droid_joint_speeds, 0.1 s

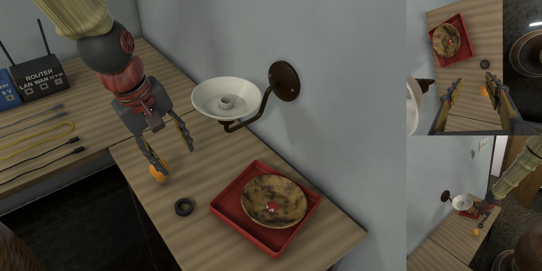R joints -26 19 9 129 -38 9 -42, 487 191 165, 28 2 -96, -93 -26 -27, 60. Torso joints 260. Camera 438 -292 662, 17 71 -68, 96 -27 -5

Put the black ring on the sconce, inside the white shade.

[0.22, 0.42, -0.11, -0.22, 1.71, 0.25, -2.17, 0.55, 0.017]
